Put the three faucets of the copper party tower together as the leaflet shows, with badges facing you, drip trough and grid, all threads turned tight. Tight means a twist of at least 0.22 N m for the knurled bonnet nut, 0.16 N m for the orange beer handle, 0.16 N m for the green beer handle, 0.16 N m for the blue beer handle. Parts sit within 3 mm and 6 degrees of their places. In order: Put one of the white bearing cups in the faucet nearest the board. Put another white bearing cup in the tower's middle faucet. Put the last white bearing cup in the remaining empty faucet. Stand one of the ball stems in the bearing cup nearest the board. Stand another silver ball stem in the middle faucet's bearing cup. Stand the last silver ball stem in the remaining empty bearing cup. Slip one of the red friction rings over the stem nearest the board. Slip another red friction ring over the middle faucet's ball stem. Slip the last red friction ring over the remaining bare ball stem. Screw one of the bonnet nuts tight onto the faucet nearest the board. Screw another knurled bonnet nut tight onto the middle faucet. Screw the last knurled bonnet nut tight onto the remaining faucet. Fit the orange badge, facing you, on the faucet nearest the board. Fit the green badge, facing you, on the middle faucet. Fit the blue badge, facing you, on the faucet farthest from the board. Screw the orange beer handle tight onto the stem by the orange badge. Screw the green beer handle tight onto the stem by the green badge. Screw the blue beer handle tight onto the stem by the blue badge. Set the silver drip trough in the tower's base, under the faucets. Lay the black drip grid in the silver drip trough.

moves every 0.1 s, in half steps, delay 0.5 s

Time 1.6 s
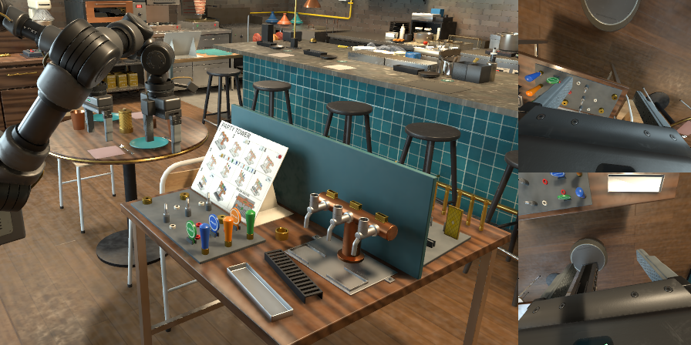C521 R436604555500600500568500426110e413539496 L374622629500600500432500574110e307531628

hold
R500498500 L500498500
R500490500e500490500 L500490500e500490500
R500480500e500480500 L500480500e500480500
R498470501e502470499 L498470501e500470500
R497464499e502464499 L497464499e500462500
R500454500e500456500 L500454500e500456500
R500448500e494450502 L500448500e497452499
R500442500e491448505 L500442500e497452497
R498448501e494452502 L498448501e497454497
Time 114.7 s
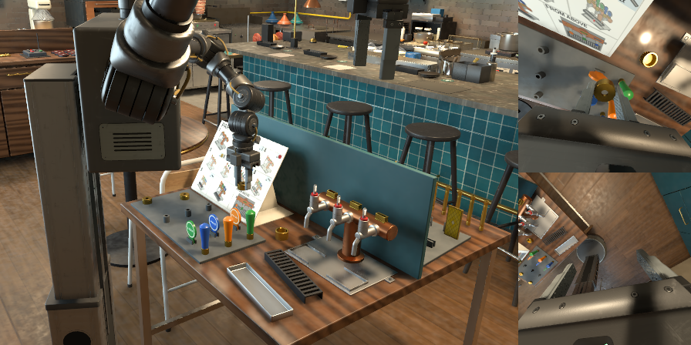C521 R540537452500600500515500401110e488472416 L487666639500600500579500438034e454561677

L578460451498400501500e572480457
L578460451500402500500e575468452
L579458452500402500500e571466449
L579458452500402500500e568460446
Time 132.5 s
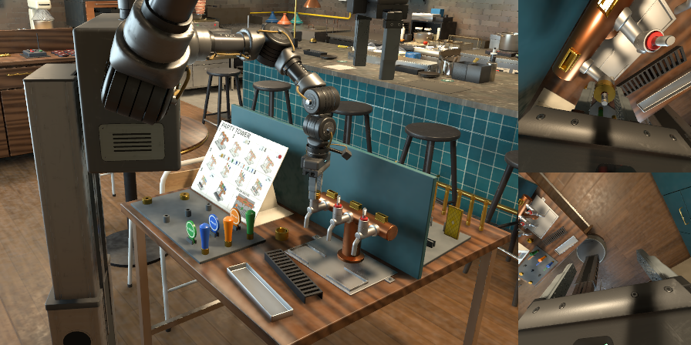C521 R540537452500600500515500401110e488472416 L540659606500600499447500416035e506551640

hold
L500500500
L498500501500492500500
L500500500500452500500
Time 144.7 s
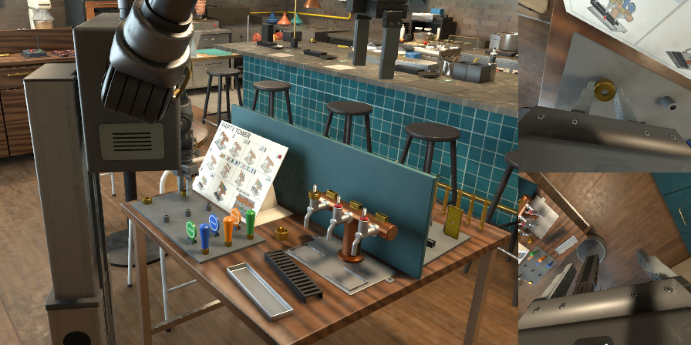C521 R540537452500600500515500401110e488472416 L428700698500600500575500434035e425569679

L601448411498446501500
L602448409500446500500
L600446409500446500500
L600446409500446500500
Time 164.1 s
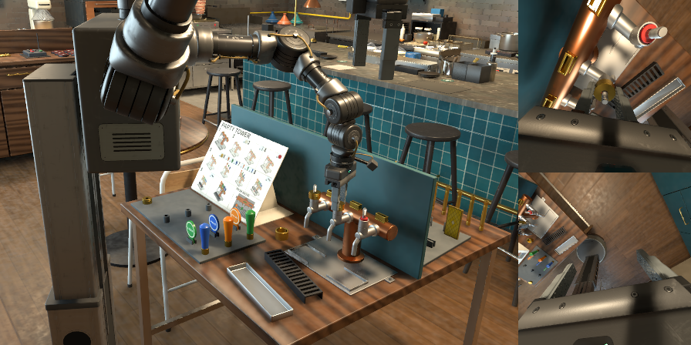C521 R540537452500600500515500401110e488472416 L555658586500600500437500422034e517551617

L500500500500506500500
L500500500500492500500
L498500501500450500500
L498500501500404500500
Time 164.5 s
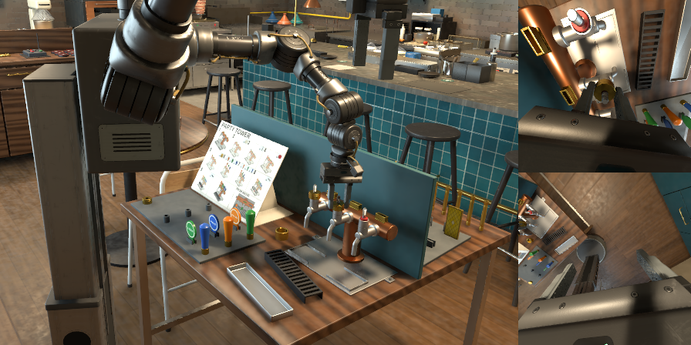C521 R539537452500600500515500401110e488472416 L555659586500600500400500498034e517551617

L500500500499376498500
L500500500499372498500
L500500500500372500500
L498500501500370500500
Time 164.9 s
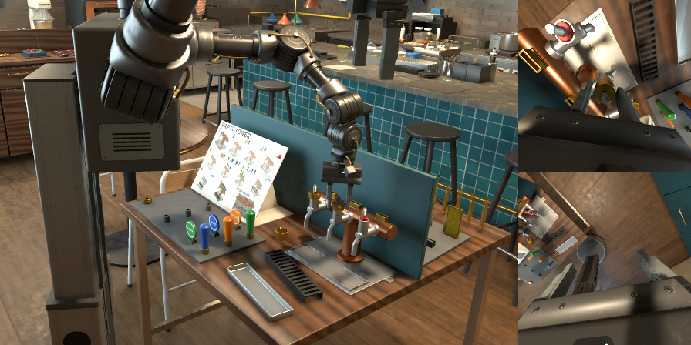C521 R540537452500600500515500401110e488472416 L555659586500600500401500512041e517551616

L500500500500370500500
L500500500500372500500
L500500500500370500500
L500500500500370500500
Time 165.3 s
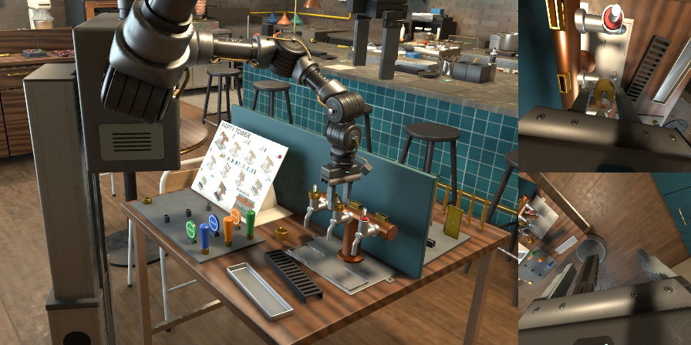C521 R539537452500600500515500401110e488472416 L555659586500600500413500451041e516556620

L500500500500370500500e496518501
L500500500500372500500e498504501
L500500500500372500500e503496497
L499500498500370500500
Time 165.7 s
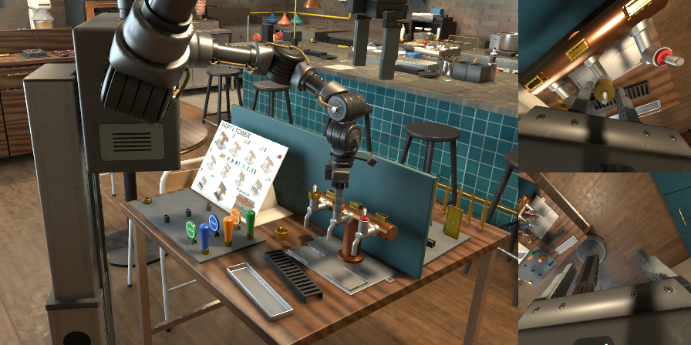C521 R540537452500600500515500401110e488472416 L555659586500600500495500400041e514563622

L499500498500370500500e498502501
L500500500500370500500e500496500
L501500502500372500500e500496500
L500500500500370500500e498500501
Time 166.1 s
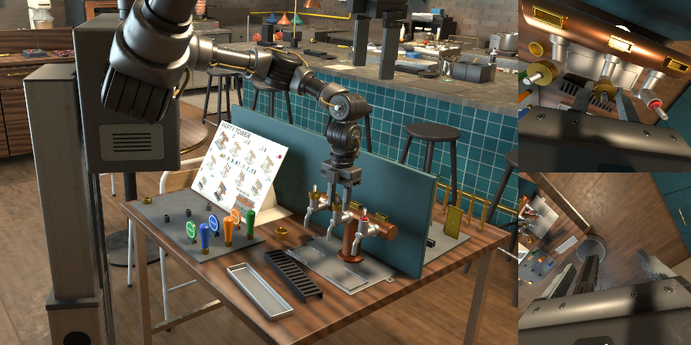C521 R540537452500600500515500401110e488472416 L555659586500600500574500433041e513566622

L500500500500370500500e498502501
L500498500500372500500e500498500
L500500500500370500500e500498500
L500500500500378500482e500496500
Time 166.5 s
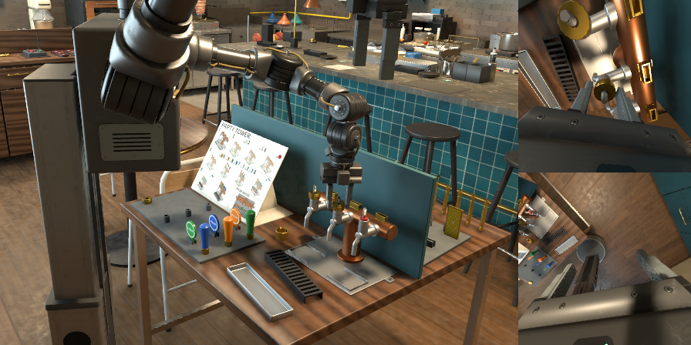C521 R540537452500600500515500401110e488472416 L555659586500600500599500516041e513566622

L500500500500420500500
L500498500500466500500
hold
hold
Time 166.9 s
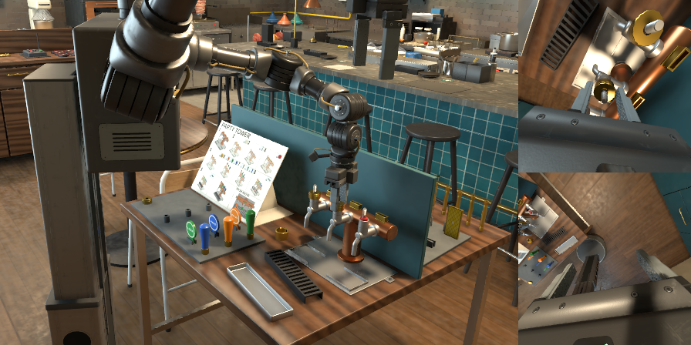C521 R540537452500600500515500401110e488472416 L555659586500600500550500587041e513567622

hold
hold
hold
L498500501500550500500
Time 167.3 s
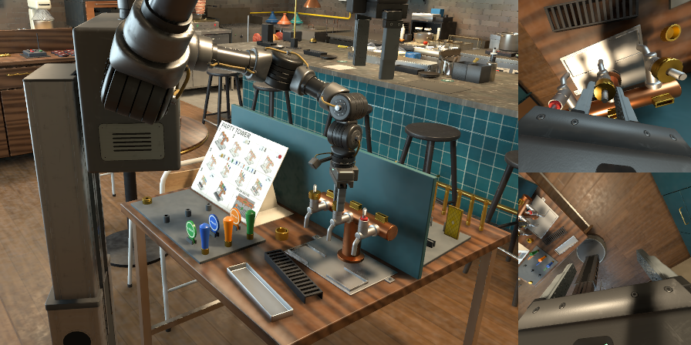C521 R540537452500600500515500401110e488472416 L555659586500600500494500600035e513566622

L498500501500598500500
L498500501500624500500
L498500501500626500500e509470495
L498500501500628500500
L498500501500628500500
L498500501500628500500
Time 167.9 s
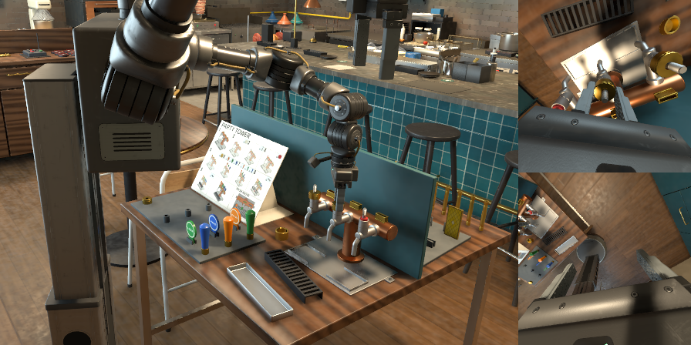C521 R540537452500600500515500401110e488472416 L555659586500600500515500599035e513566622

L500500500500628500500e510468486
L501500502500626500500
L501500502500626500500
L501500502502628499500
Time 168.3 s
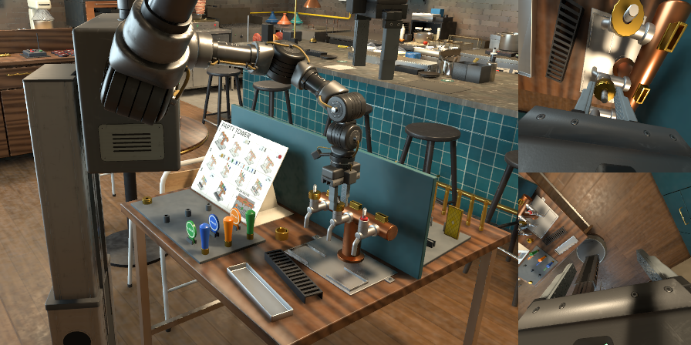C521 R539537452500600500515500401110e488472416 L555659586500600500585500553035e515561621

L501500502502628499500e508482487
L501500502502628499500e502490493
L501500502502626499500e500504500
L503500501502628499500e501504497
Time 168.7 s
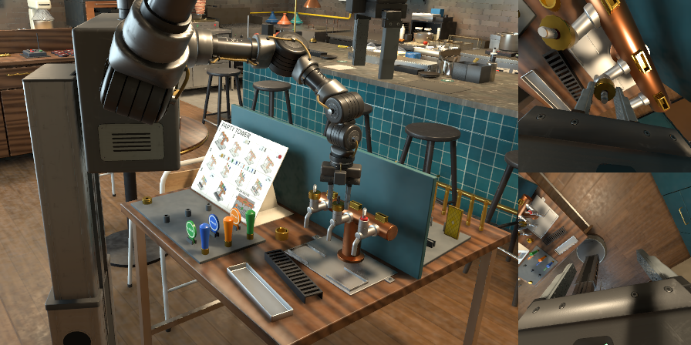C521 R539537452500600500515500401110e488472416 L555659586500600499595500468035e516555619

L503500501502628499500e501502497
L502500499502628499500e501498496
L502500499502626499500e499500498
L502500499500628500500e498502501
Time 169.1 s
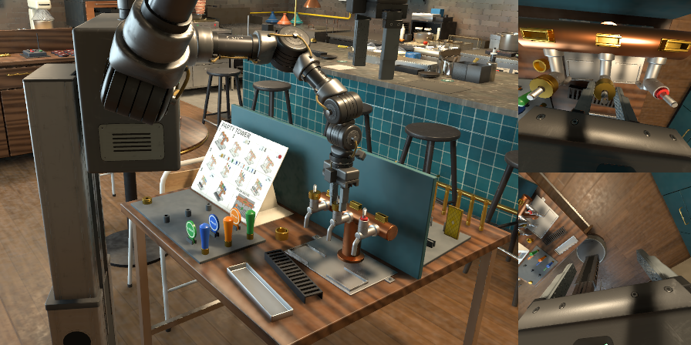C521 R539537452500600500515500401110e488472416 L555659586500600500536500407035e517551617

L502500499500628500500
L502500499500628500500e501496496
L502500499499628498500e501502502
L500500500500630500500e498498501
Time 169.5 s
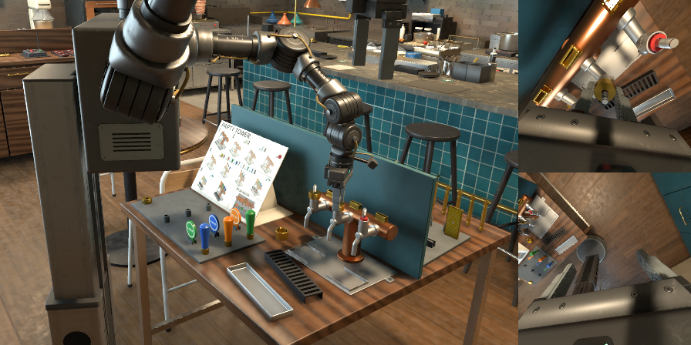C521 R539537452500600500515500401110e488472416 L555659586500600500451500413035e517552617

L501500502500624500500
L500500500500584500500
hold
hold
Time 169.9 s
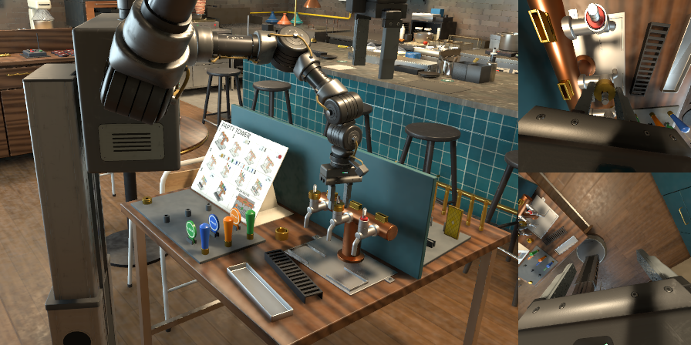C521 R539537452500600500515500401110e488472416 L555659586500600500402500480035e517551616

hold
hold
L500500500500504500510
L500500500500504500509
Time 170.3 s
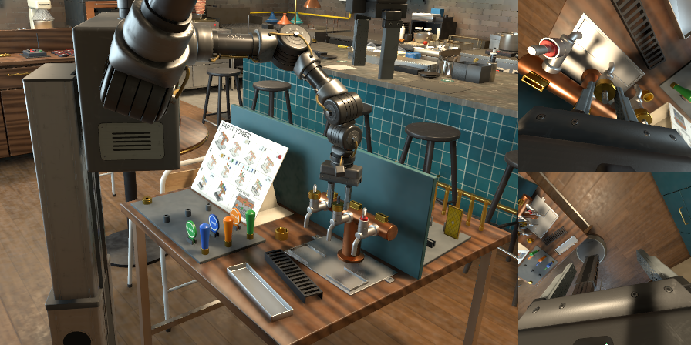C521 R539537452500600500515500401110e488472416 L555659586500600500411500545036e517550616

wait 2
L500488500
L500466500
L491442505500496500500
L477428514500488500500
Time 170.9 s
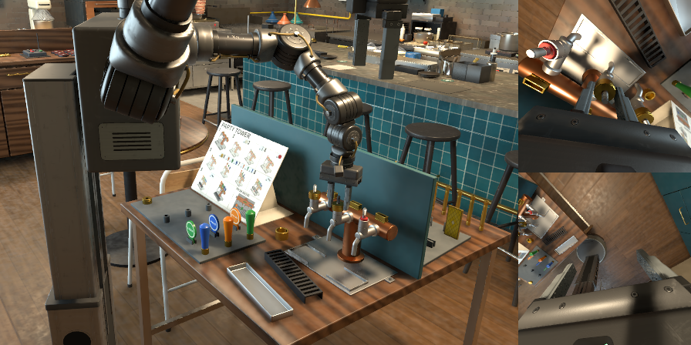C521 R539537452500600500515500401110e488472416 L555659586500600500412500547043e518549615

L451438531500476500500
L422462549500460500500
L396486567500446500500
L379500579500438500500e429516621
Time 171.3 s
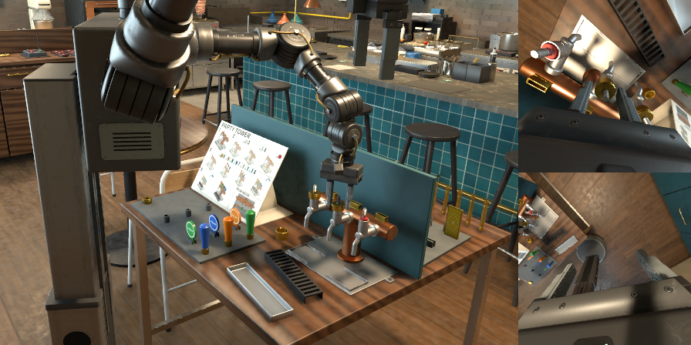C521 R540537452500600500515500401110e488472416 L555656586500600500412500548044e517547616

L375508580498436501500e418526620
L371514581499434503500
L372518579501434502500
L374524576501436502500e400534592
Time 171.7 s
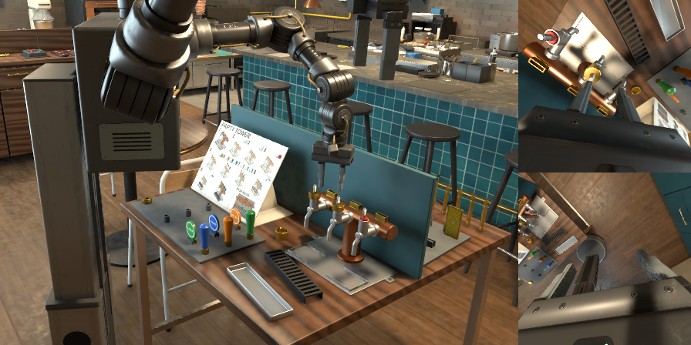C521 R540537451500600500515500401110e488472416 L547645591500600500406500534044e512538628

L375528575500436500500e383544592
L376534577500436500500
L375538580501436502500e362544574
L377538579501436502500e351538565
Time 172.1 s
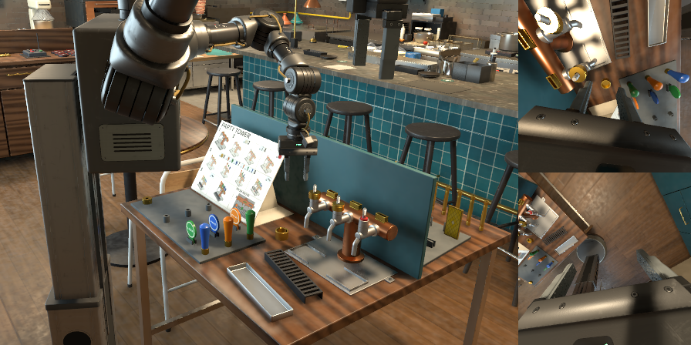C521 R540537452500600500515500401110e488472416 L522645607501600500401501490044e497542651

L376538577500436500500e342526551
L377538575500438500500
L375538575500438500500
L378536577500438500500
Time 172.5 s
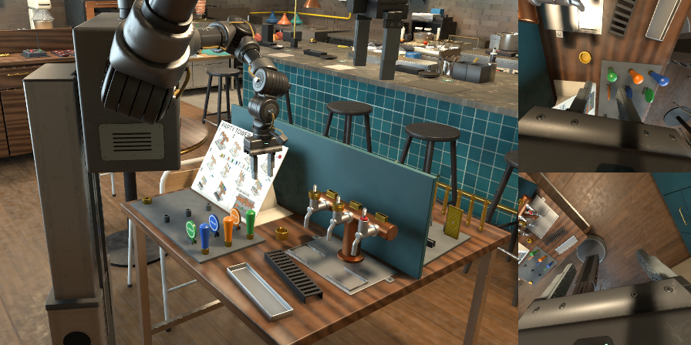C521 R540537451500600500515500401110e488472416 L497651622501600500415501448044e474549669

L376536577500436500500
L378538577500436500500
L376538577500436500500e399468487
L378538577500438500500e429464490
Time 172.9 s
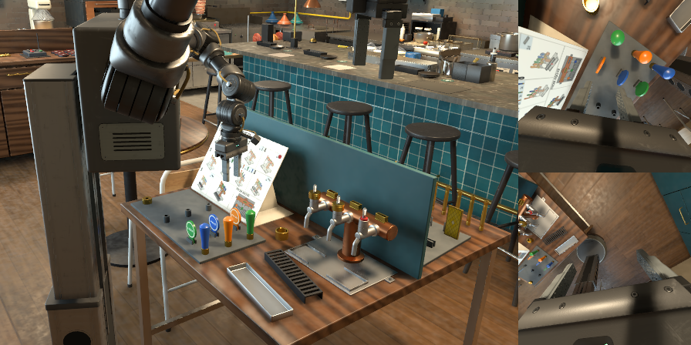C521 R539537452500600500515500401110e488472416 L472659638500600500446500416044e443555680

L379536579500438500500e457464491
Re501500497 L380536576500438500500e486474496
Re500502500 L381536578502438499500e511486503
L378538577502438499500e527508506
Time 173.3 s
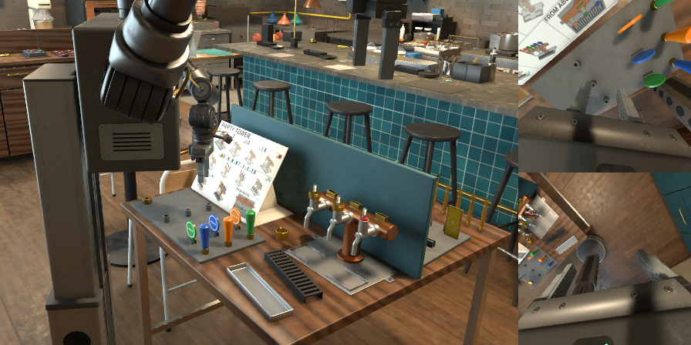C521 R539537452500600500515500401110e488472416 L448666653500600500487500401044e414551681

Re496498506 L386536574502440499500e532528508
L397536564499446498500e532546506
L424542544499460498500
L454548526500478500500
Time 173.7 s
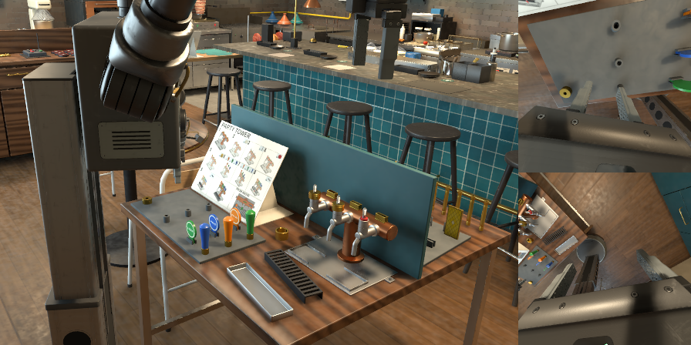C521 R539537452500600500515500401110e488472416 L423674669500600500530500405044e404545679

L480546511500490500500
L492530503
L498514501
L500504500503500501500
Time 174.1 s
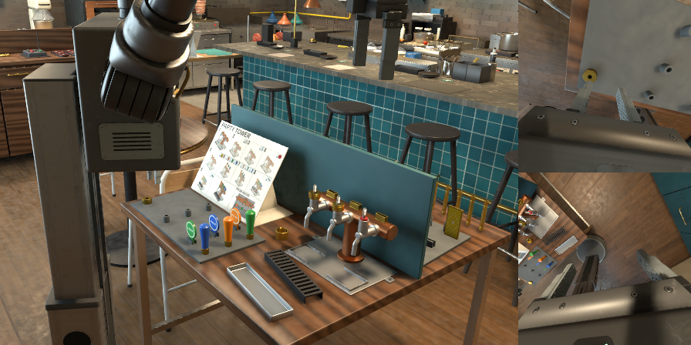C521 R539537452500600500515500401110e488472416 L400682684500600500566500425044e410550680

hold
hold
hold
L502518499
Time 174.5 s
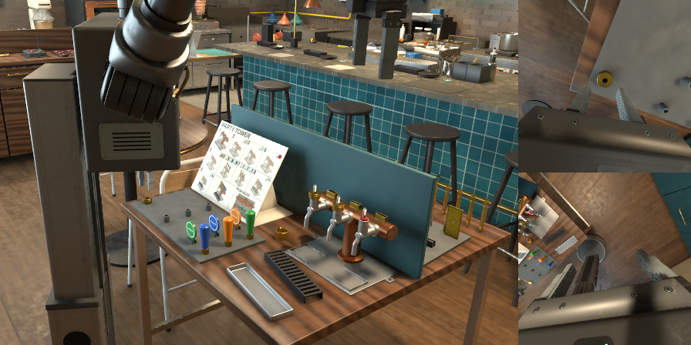C521 R539537452500600500515500401110e487472416 L394690687501600499574499433044e413561680

L501536497
L503550495e505552490
L500550500e498552488
L498544501e498546488
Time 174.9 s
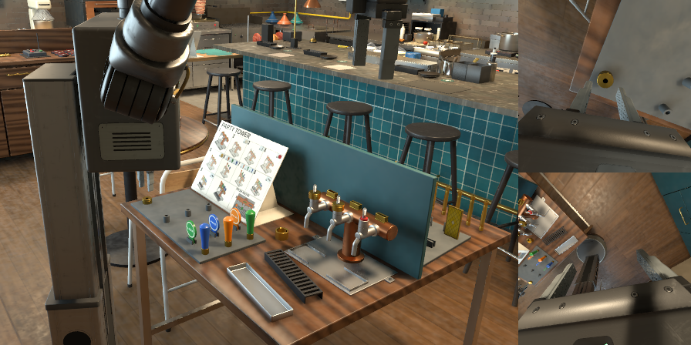C521 R539537452500600500515500401110e488472416 L394690687500600500574500433044e414561680

L500532500e503534491
L501518497e500518494
hold
hold
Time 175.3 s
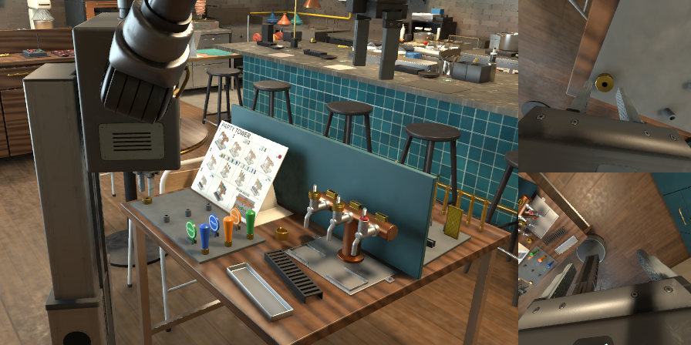C521 R540537452500600500515500401110e488472416 L394696687500600500574500433044e415567678

L501498502500500500481
hold
hold
hold
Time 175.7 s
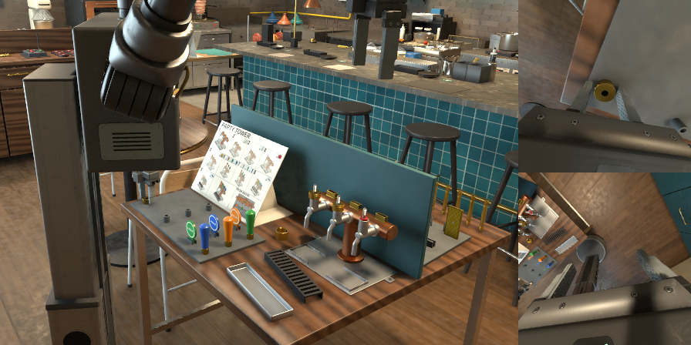C521 R539537452500600500515500401110e487472416 L394703687500600500574500433044e415575676

hold
hold
L502478499
L505456496500498500500
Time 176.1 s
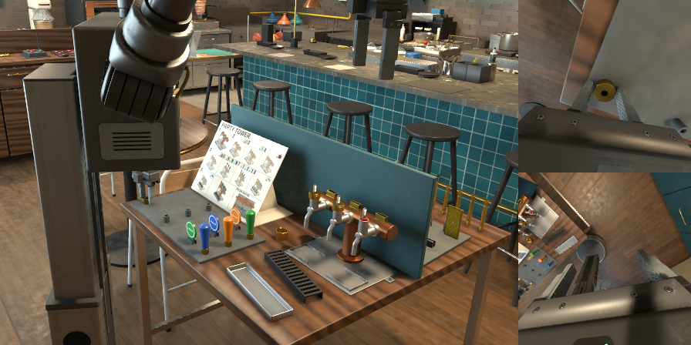C521 R539537452500600500515500401110e488472416 L394703687500600500574500433036e414575676

L521436487500492500500
L540430470500484500500
L571436449500470500500
L595452432499460498500
L611464423497456499500
